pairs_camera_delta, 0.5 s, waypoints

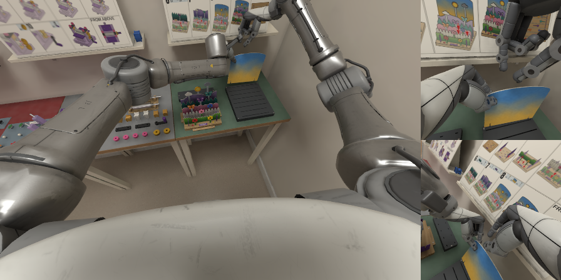R 150 -450 639, -23 43 87, -69 -71 17, 4, tips 16 36 134, 17 65 135, 7 47 80, -11 43 71. L 121 -416 726, 57 18 80, 28 88 -39, 0, tips 18 -45 133, 18 -56 135, 7 -48 68, -11 -46 60. Base. Camera 620, 0 -50 -87

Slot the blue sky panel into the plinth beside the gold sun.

R: position x=-1 y=+0 z=+0 thumb thumb_x=+0 thumb_y=+0 thumb_z=+0 index index_x=+0 index_y=+0 index_z=+0 middle middle_x=+0 middle_y=+0 middle_z=+0 ring ring_x=+0 ring_y=+0 ring_z=+0 | L: position x=-82 y=+27 z=-49 rotation rx=+0.0 ry=+0.3 rz=-0.2 thumb thumb_x=+6 thumb_y=-41 thumb_z=-24 index index_x=+9 index_y=+40 index_z=-28 middle middle_x=+0 middle_y=+0 middle_z=+0 ring ring_x=+0 ring_y=+1 ring_z=+0 | base forward=+0 left=+0 turn_left=+0.0
